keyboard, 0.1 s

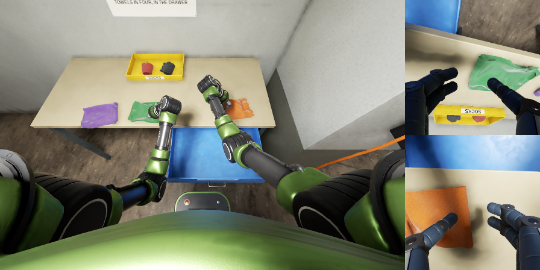R 112 744 552, 8 100 1, -99 8 -12, 43, tips 0 -31 145, 12 30 147, -12 30 147. L -241 712 485, -15 90 41, -98 -7 -18, 43, tips 0 31 145, 12 -30 146, -12 -29 147. Base. Head 0 63. Camera 1644, 0 89 45, 100 0 0

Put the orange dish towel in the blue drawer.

R> d1 L> d1 B 16 -11 0.1
